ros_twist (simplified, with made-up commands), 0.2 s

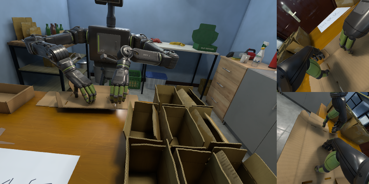R 537 -31 17, 2 0 -100, 28 96 1, 74, tips 15 2 124, 21 91 125, 4 91 125, -12 91 122, -27 92 108. L 555 120 41, 9 -1 -100, -99 7 -9, 46, tips 15 -16 125, 21 -76 125, 4 -78 125, -12 -79 122, -27 -81 109. Base. Camera 1134 191 384, -89 5 -46, 0 99 11

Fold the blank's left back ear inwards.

right_twist: {linear: {x: 0.000, y: -0.002, z: 0.000}, angular: {x: 0.00, y: 0.00, z: 0.00}}
right_gripper: {position: 0.074}
right_thumb: {thumb_x: 0.000, thumb_y: 0.000, thumb_z: 0.000}
right_index: {index_x: 0.000, index_y: 0.000, index_z: 0.000}
right_middle: {middle_x: 0.000, middle_y: 0.000, middle_z: 0.000}
right_ring: {ring_x: 0.000, ring_y: 0.000, ring_z: 0.000}
right_little: {little_x: 0.000, little_y: 0.000, little_z: 0.000}
left_twist: {linear: {x: -0.024, y: 0.012, z: 0.027}, angular: {x: -0.01, y: -0.04, z: -0.04}}
left_gripper: {position: 0.047}
left_thumb: {thumb_x: 0.000, thumb_y: 0.000, thumb_z: 0.000}
left_index: {index_x: 0.000, index_y: 0.000, index_z: 0.000}
left_middle: {middle_x: 0.000, middle_y: 0.000, middle_z: 0.000}
left_ring: {ring_x: 0.000, ring_y: 0.000, ring_z: 0.000}
left_little: {little_x: 0.000, little_y: 0.000, little_z: 0.000}
cmd_vel: {linear: {x: 0.000, y: 0.000}, angular: {z: 0.00}}
